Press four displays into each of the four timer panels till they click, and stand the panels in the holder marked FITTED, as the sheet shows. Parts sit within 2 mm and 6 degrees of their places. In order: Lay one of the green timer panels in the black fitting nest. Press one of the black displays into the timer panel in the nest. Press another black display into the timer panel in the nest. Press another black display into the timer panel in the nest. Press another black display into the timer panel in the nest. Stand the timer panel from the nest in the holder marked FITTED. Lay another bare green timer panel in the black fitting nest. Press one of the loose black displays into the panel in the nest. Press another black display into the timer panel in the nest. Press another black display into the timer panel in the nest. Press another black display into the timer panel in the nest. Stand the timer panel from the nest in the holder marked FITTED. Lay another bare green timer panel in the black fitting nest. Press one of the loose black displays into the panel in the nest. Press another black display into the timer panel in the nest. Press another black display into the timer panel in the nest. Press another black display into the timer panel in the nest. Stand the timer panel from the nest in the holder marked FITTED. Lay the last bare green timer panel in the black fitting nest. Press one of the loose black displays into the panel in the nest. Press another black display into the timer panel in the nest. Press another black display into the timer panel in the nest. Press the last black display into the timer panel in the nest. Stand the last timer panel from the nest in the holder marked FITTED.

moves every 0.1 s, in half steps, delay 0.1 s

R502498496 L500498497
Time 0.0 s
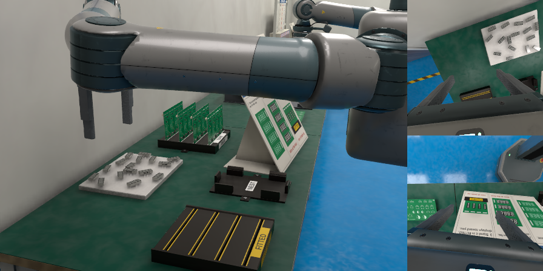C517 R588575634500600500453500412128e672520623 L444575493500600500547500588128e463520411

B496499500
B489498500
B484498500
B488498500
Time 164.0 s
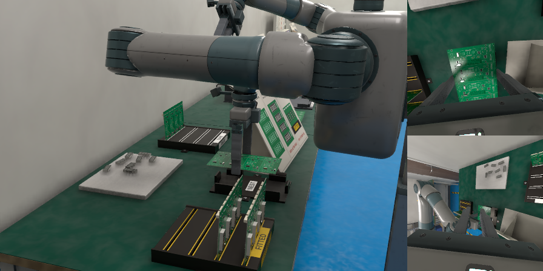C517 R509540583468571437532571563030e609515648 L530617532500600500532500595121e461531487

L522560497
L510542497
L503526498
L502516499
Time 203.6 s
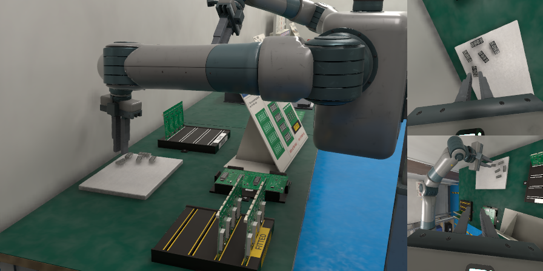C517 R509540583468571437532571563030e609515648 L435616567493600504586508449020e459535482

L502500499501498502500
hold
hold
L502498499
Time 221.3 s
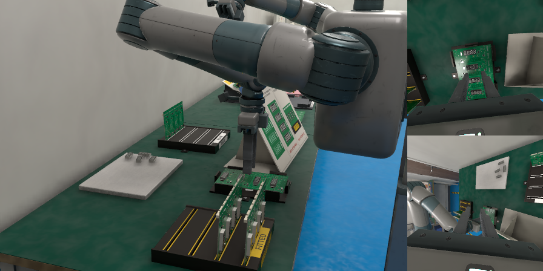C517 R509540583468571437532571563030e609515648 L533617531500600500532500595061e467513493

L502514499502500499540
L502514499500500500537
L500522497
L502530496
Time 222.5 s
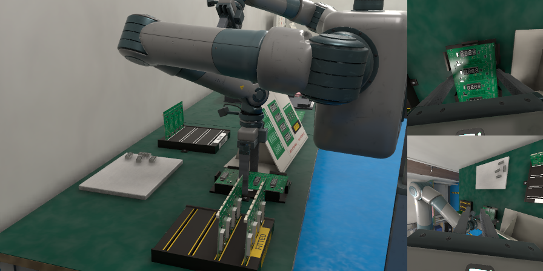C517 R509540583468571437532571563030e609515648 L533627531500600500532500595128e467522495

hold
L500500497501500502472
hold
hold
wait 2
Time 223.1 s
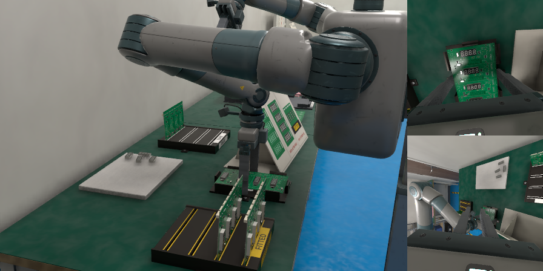C517 R509540583468571437532571563030e609515648 L533627531500600500532500595128e467522495

hold
hold
hold
L500492497
L500480497e497480495
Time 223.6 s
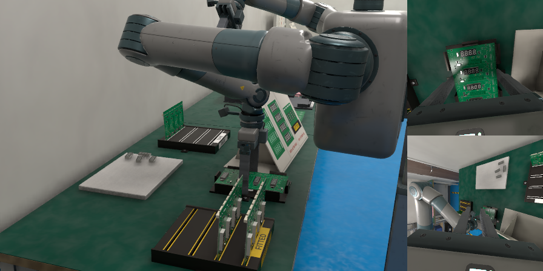C517 R509540583468571437532571563030e609515648 L533627531500600500532500595121e467522495

L496460498e495460489
L489436498
L464414498
L433398498
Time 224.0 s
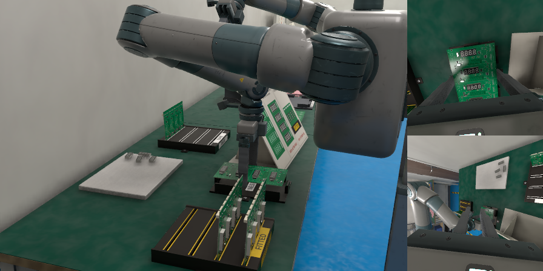C517 R509540583468571437532571563030e609515648 L530616531499600500532500595121e466514492

R497508490 L403392498
R492528479 L382394500
R483558463 L377406503509502496500e460448367
R475588447 L382424513526506489500e454482344
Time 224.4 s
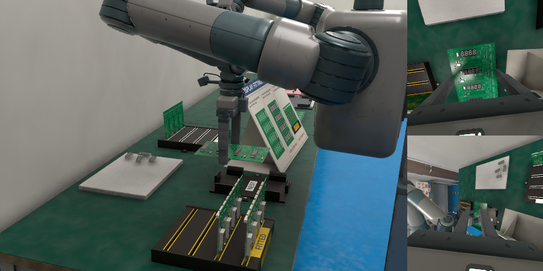C517 R508544581468571437532571563030e608516648 L513601532500600501532499595121e459501474

R470610433 L388446525544508483500e447522322
R464618425 L392468535557510480500e449564313
R465622422 L396492544563512475500e460598325
R465622422 L403514549565512474500
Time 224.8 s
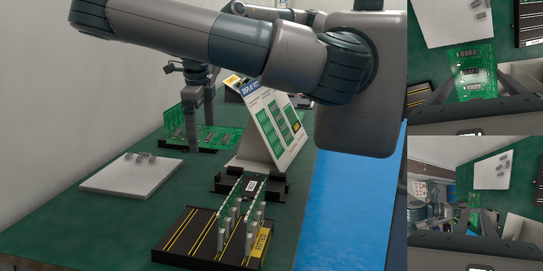C517 R502563569469571437532571563030e600522648 L495595537513595528536469588121e451508444

R469616429 L414528551563510475500
R471600435 L429536545555508478500
R476578446 L448534537546506482500
R483556458 L465530527534504486500
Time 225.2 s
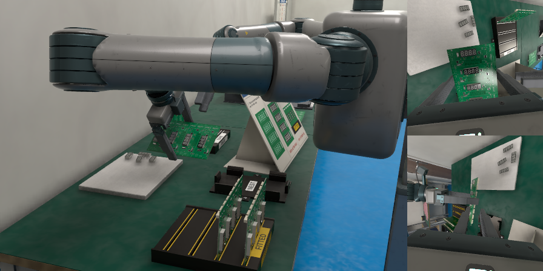C517 R497581558469571437532571563030e590529647 L482600545528579555534438571121e449529426

R489536471 L479520519523502491500
R495522482 L489512512514502495500
hold
R499502496 L500502503503500498500
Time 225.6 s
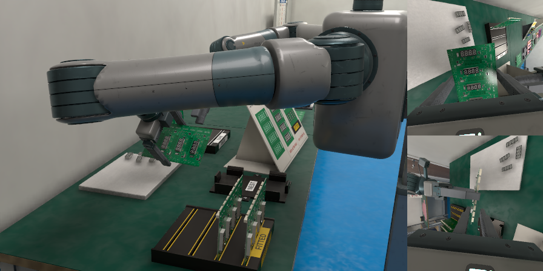C517 R495586555468571437532571563030e586531646 L479603548532571563532430564121e450537422

R500500497
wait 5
L504498499
hold
hold
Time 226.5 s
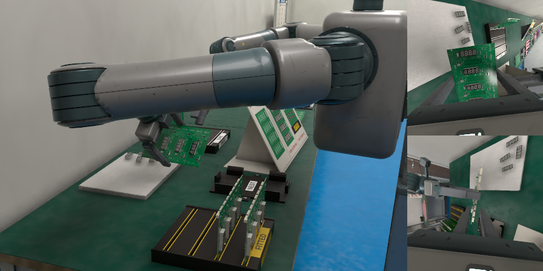C517 R495586555468571437532571563030e586531646 L480603548532571563532429563121e450538422

hold
R495510486
R490524475e469508490
R486534466e459512487
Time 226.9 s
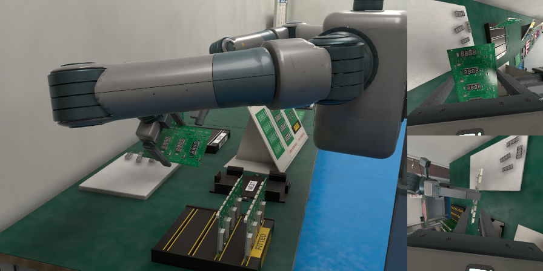C517 R494588553468571437532571563030e584531646 L480603548532571563532429563121e450538422

R486534466499502498500e463508489
R489528471e469510490
R493518480e477512492
Re487508495
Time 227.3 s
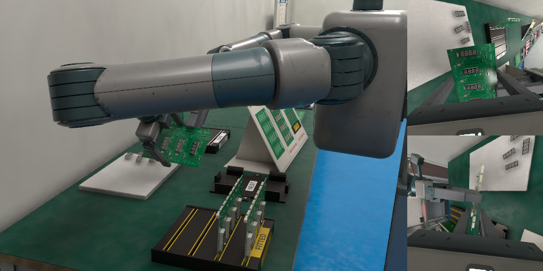C517 R492593548469571437533571562030e579533644 L480603548532571563532429563121e450538422

R500502493
hold
hold
hold
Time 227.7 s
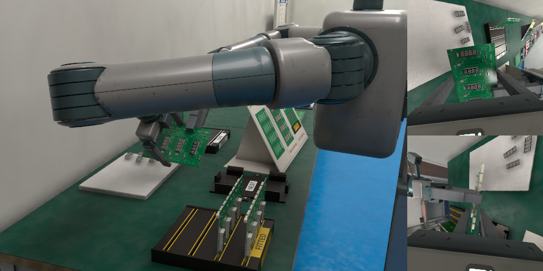C517 R492593548468571437533571562030e578533644 L480603548532571563532429563121e450538422

R502498499500500500470
hold
hold
hold
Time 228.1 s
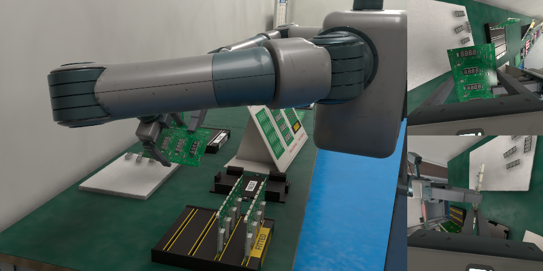C517 R492593548469571437533571562008e578533644 L480603548532571563531429563121e450538422

hold
hold
L502498499501500502510
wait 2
R502498499
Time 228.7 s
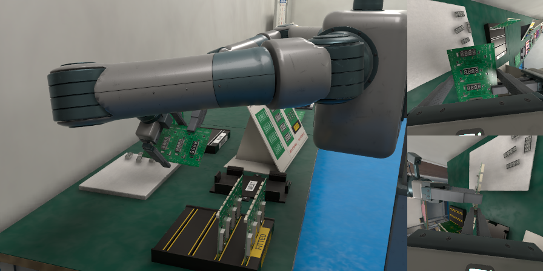C517 R492593548469571437533571562008e578533644 L479603548532571563532429563128e450538422

L500492493
L493478480
L482464461
L468452441e509476440
L452454419
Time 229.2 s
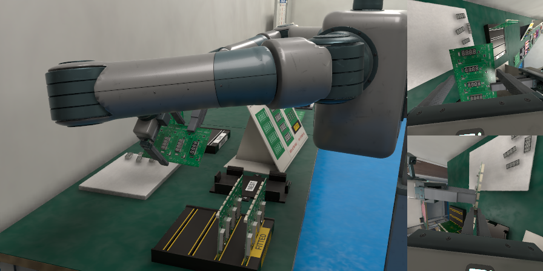C517 R492594548469571437533571562008e578533644 L477598543532571563532429563128e451535416

L440462401
R504496488503494500500 L430476390
R508496470509482499500 L424490385
R515494441517466496500 L421500384e536510406
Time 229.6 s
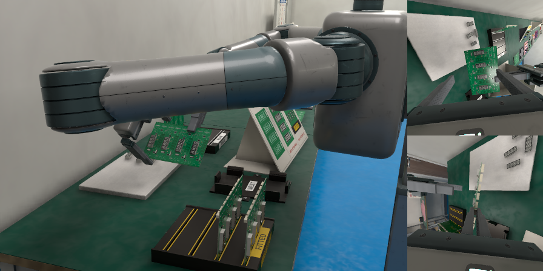C517 R492593546471572437531570565008e576533643 L466594526531571564532429563128e456535399

R521494412523448494500 L420506383e536508419
R526492391528438495500 L425506391e532506434
R527490383532430497500 L436508406e528508446
R527490383534428500500 L451504427e521506461
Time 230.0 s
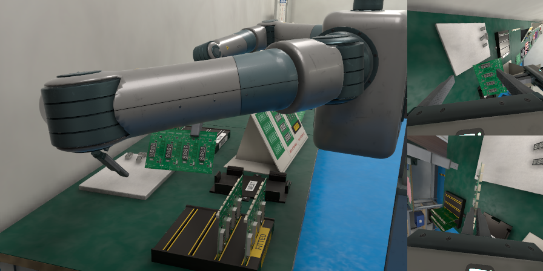C517 R496592528496583444505556583008e555527633 L451595506532570564532429563128e462536386

R526488384534428503500 L466502448e513500476
R525490387532428507500 L479502466e506500488
R522488386531428510500 Le502500496
R521488387529428514500
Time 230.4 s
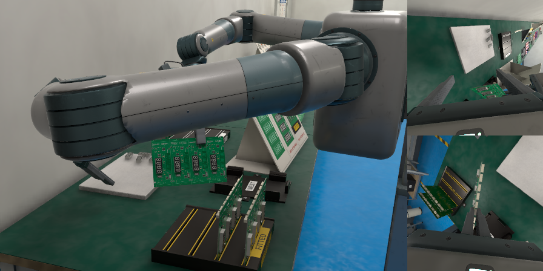C517 R499591511512591461472541587008e531518612 L448596501532570564532429563128e464536382

R518486387529430516500
R516486388527430520500
R515486386523428523500
R512488386521428527500
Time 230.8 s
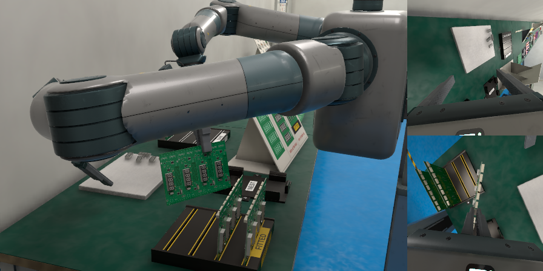C517 R501589492514597482435523573008e516510585 L447596500532570563532429563128e464536382

R511490384520428528500
R510496390515434528500
R510506403511440526500
R506516425507456520500
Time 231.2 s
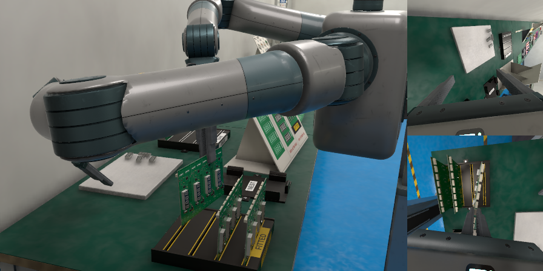C517 R503589473503600496410505543008e509505559 L448596500532570563532429563128e464536382

R504526451504474512500
R504526470
R502520486
R504512495
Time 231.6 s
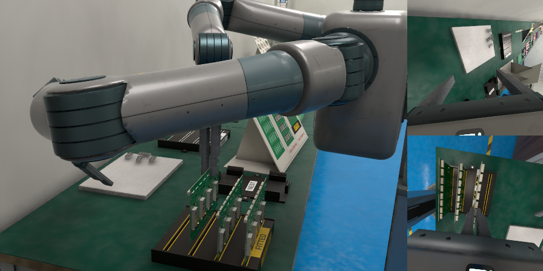C517 R503593467498600498405499533008e508506551 L447596501532571563532429563128e464536382

hold
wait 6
R504498502 L502498503
hold
hold
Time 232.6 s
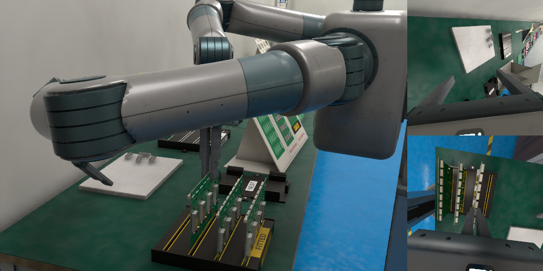C517 R503594467498600498405499533008e508507551 L447596501532570563532429563128e463536383

hold
hold
R501506502499498498500
R501512502
R501516502
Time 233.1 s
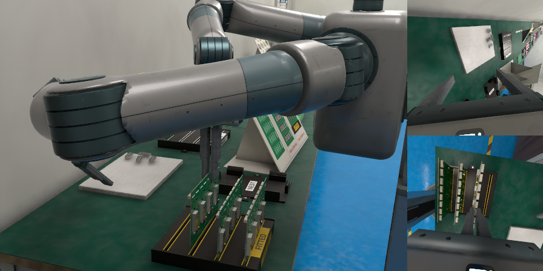C517 R503595467499600497405500532008e507508551 L447596501532571563532429563128e463536383

R501514502500500500500
R504512502
R505510504 L503496500
R506510501503500500500
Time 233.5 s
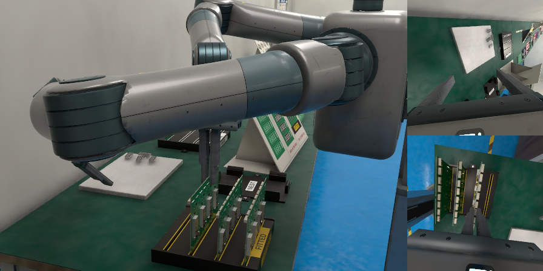C517 R503598467499600498405500532008e507509551 L447596501532571563532429563128e463536383

R505510497504500499500
R507510495506500501500
R507512495504500499500
R508512497e499500488
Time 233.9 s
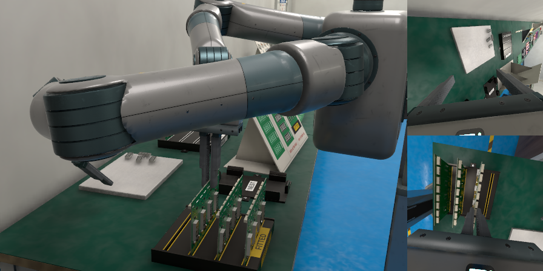C517 R503599466499600500405499532008e507509548 L447596501532570563532429563128e463536383

R506512498e499506491
R507508500
hold
hold
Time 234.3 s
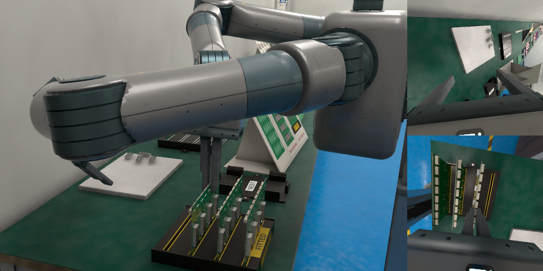C517 R503601466498600501405498532008e507509547 L447595501532571563532429563128e463536383

hold
R504506499499500498522
hold
R503502500
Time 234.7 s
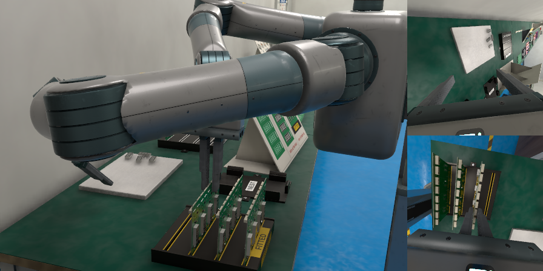C517 R504602466499600501405498532030e507510547 L447596501532571563532429563128e463536383

hold
hold
hold
hold
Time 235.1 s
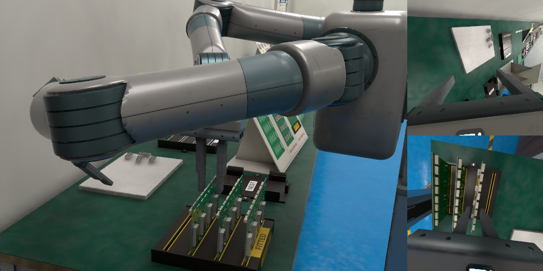C517 R504602466499600500405499532030e507510547 L447596501532571563532429563128e463536383

R503472500
R503446505
R500428527
R494430558
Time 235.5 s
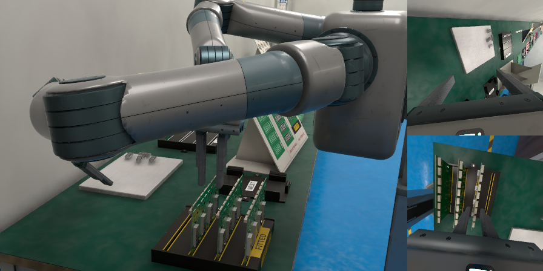C517 R504595467499600500405499532030e508506549 L447596501532570564532429563128e463536383

R486446601499500498500
R480466634
R476480657500500497500
R476488664500500497500
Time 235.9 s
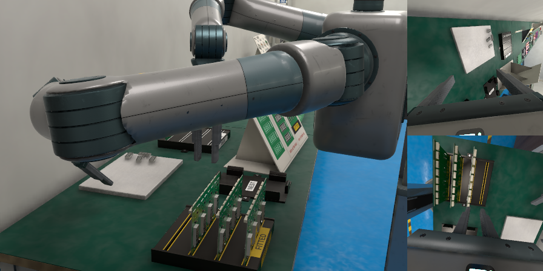C517 R500588486499600500405500532030e512502569 L447596501532570563532429563128e463536383

R477492665
R477494665500500497500
R477494668e569506635
R477494668
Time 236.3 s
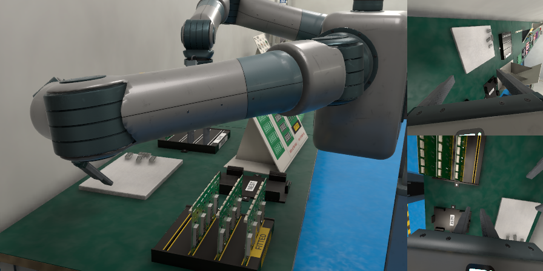C517 R496587514501600499405501532030e522504593 L447596501532571563532429563128e464536382

R476492667
R476492667500500497500
R476494667
R476494667
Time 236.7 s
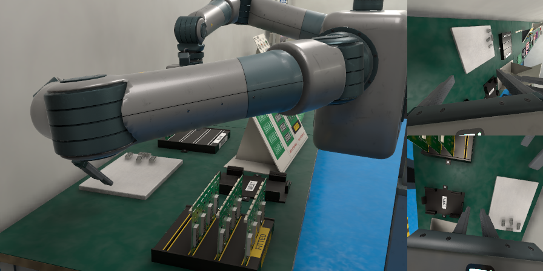C517 R491586541502600499405502532030e535506613 L447596501532571563532429563128e464536382

R476494667e576514576
R476492667502500499500e575510567
R476492667e568512558
R476492667e562514549
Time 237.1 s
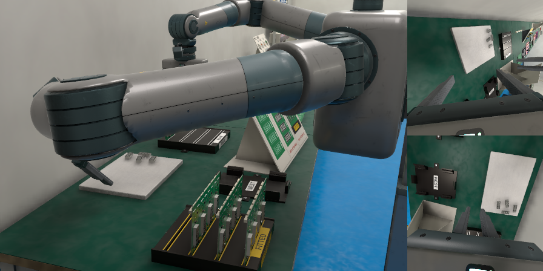C517 R486585572503600499405503532030e548508626 L447596501532571563532429563128e464536382

R477494668502500499500e554516542
R477494668e546514534
R477494668500500497500
R476492667
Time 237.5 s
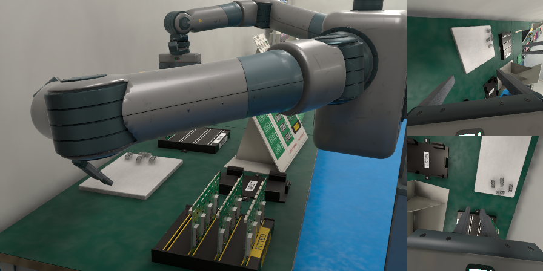C517 R482585597504600498405504532030e557510632 L447595501532571563532429563128e464536382

R474492665
R474492665
R474494665
R475496662502500499500
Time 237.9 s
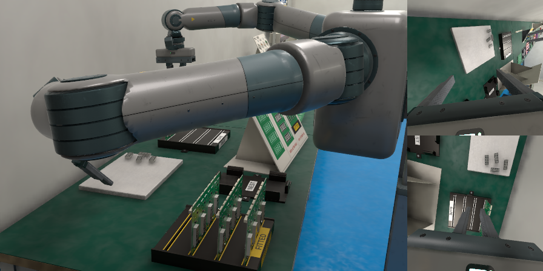C517 R478584624505600498405506532030e559513634 L447596501532571563532429563128e464536382

R478504645
R481512621
R486522588
R492526555
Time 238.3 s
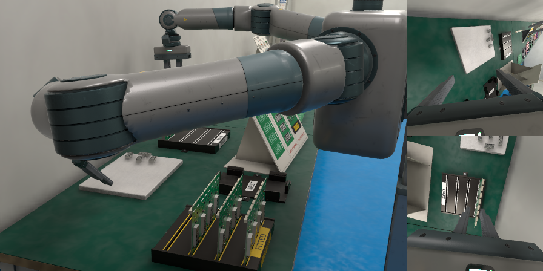C517 R474585646506600497405507532030e554516631 L447596501532571563532429563128e464536382

R495524528
R498516511
hold
hold
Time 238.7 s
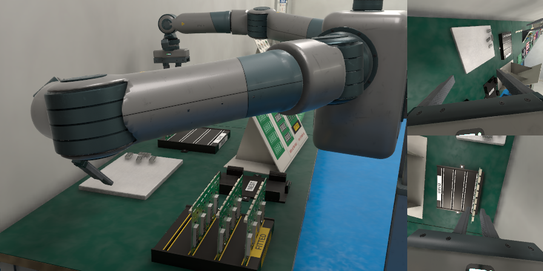C517 R473589650506600498405506532030e553518631 L447595501532571563532429563128e464536382

R502500499
hold
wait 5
R506520498
R508540497
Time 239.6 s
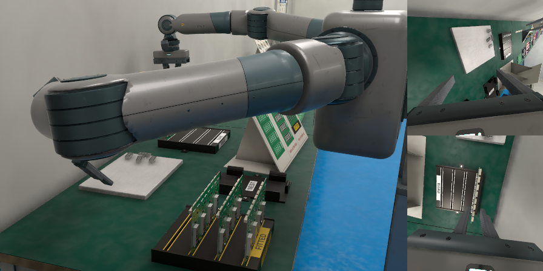C517 R473590650506600498405506532030e553519631 L447596501532571563532429563128e464536382

R510556497
R512554499
R509544499
R509532499
